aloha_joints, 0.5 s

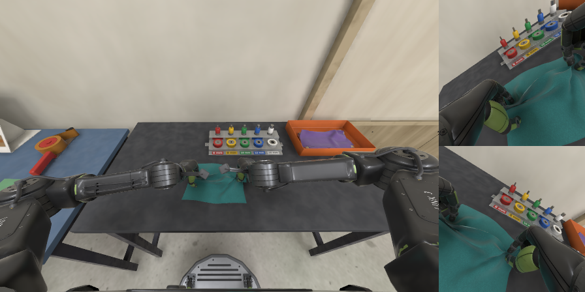R joints 77 39 -100 127 -147 78 -78, 420 -77 883, 0 15 -99, 100 -5 0, 0, tips 16 40 123, 18 55 124, 7 45 62, -10 43 56, -22 42 51. L joints 59 45 -83 126 29 -74 83, 421 95 867, -1 -15 -99, -100 7 0, 18, tips 15 -24 124, 15 -70 126, 6 -44 74, -10 -40 66, -22 -39 59. Torso joints 426. Base. Head 0 46. Camera 103 0 1396, 69 0 -72, 0 -100 0
[1.034, 0.793, -1.442, 2.199, 0.509, -1.297, 1.441, 0.19, 0.015, -0.024, 0.124, 0.015, -0.070, 0.126, 0.006, -0.044, 0.074, -0.010, -0.040, 0.066, -0.022, -0.039, 0.059, 1.345, 0.686, -1.742, 2.210, -2.568, 1.364, -1.360, 0.00, 0.016, 0.040, 0.123, 0.018, 0.055, 0.124, 0.007, 0.045, 0.062, -0.010, 0.043, 0.056, -0.022, 0.042, 0.051, 0.426, 0.000, 0.000, 0.000, -0.001, 0.801]

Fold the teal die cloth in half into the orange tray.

[1.030, 0.794, -1.444, 2.194, 0.504, -1.291, 1.440, 0.11, 0.015, -0.028, 0.124, 0.015, -0.064, 0.125, 0.006, -0.044, 0.074, -0.010, -0.040, 0.066, -0.021, -0.039, 0.059, 1.345, 0.686, -1.742, 2.210, -2.568, 1.363, -1.360, 0.00, 0.017, 0.059, 0.116, 0.019, 0.039, 0.117, 0.007, 0.045, 0.062, -0.010, 0.042, 0.056, -0.021, 0.042, 0.051, 0.426, 0.000, 0.000, 0.000, -0.001, 0.801]
